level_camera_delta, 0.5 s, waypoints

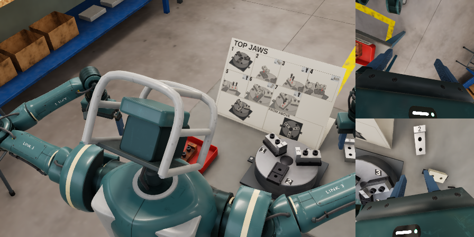R 455 932 818, 0 100 0, 100 0 -9, 46. L -328 900 935, 0 100 0, -92 0 39, 110. Base. Camera 1054, -6 68 73, 100 9 0

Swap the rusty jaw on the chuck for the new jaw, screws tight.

R541561566501512499500 L500500500 B500500500
